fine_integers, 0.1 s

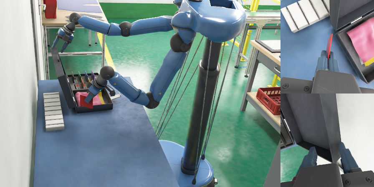R 838 -29 257, 46 22 -86, 78 37 51, 52. L 542 341 139, 48 -12 -87, -25 -97 0, 6. Base. Camera 139 1868 1102, 7 -86 -50, -99 -12 8
83833,-2872,25687,14880,23531,6524,5162,54220,34105,13866,29547,-3762,7802,620,0,0,0

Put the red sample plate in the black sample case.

83834,-2878,25679,14881,23531,6525,5162,54953,32453,13821,29214,-4770,7848,349,-7,2,0
